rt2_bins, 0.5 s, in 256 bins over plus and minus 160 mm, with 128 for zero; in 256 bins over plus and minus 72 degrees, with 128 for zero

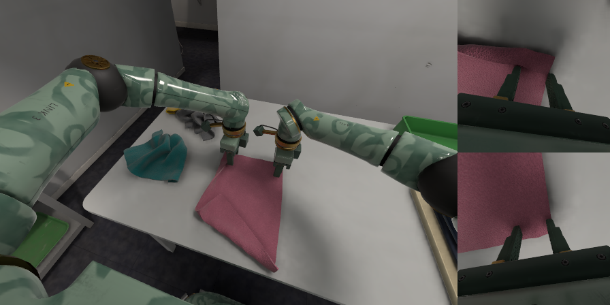R 567 -25 18, -1 -1 -100, 100 5 -1, 42. L 565 131 22, 0 0 -100, 100 -5 0, 44. Base. Head 18 50. Camera 185 24 514, 61 20 -77, 31 -95 0

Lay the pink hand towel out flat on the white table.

0 128 128 124 128 128 128 159 128 128 128 128 128 128 154 128 128 128 128 128
